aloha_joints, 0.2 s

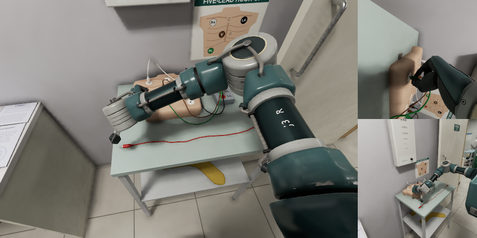R joints 96 10 -115 98 34 -89 52, 600 9 75, 40 -69 -60, 86 51 0, 0, tips 17 35 124, 16 56 125, 7 45 63, -10 43 56, -22 42 51. Torso joints 612. Base. Head -10 50. Camera 128 -15 529, 63 -11 -77, -17 -99 0
[1.674, 0.174, -2.012, 1.719, 0.590, -1.545, 0.908, 0.00, 0.017, 0.035, 0.124, 0.016, 0.056, 0.125, 0.007, 0.045, 0.063, -0.010, 0.043, 0.056, -0.022, 0.042, 0.051, 0.612, 0.000, 0.000, 0.000, -0.173, 0.872]

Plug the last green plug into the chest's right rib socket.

[1.632, 0.117, -1.993, 1.618, 0.644, -1.627, 0.935, 0.00, 0.021, 0.068, 0.108, 0.023, 0.024, 0.107, 0.007, 0.045, 0.062, -0.010, 0.043, 0.056, -0.022, 0.042, 0.050, 0.611, 0.000, 0.000, 0.000, -0.173, 0.872]
